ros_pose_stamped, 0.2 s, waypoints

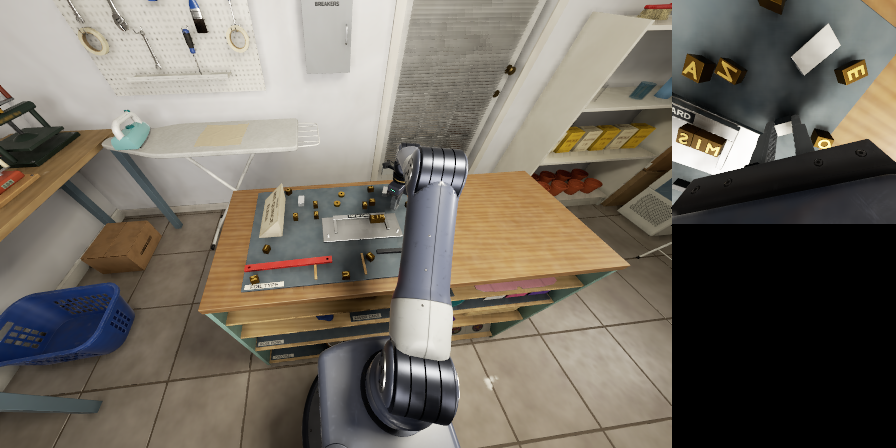R 644 -164 32, 0 0 -100, 70 -71 0, 23. Base. Head -6 49. Camera 20 144 655, 66 -7 -75, -11 -99 0
pose: {position: {x: 0.6441, y: -0.1640, z: 0.0322}, orientation: {x: 0.925, y: 0.379, z: 0.000, w: 0.001}}
gripper: {position: 0.0229}
base: {forward: 0.0000, left: 0.0000, turn_left: 0.000}
head: {pan: -0.111, tilt: 0.849}

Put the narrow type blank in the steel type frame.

pose: {position: {x: 0.6364, y: -0.1431, z: 0.0622}, orientation: {x: 0.901, y: 0.434, z: -0.001, w: 0.001}}
gripper: {position: 0.0111}
base: {forward: 0.0001, left: -0.0001, turn_left: 0.000}
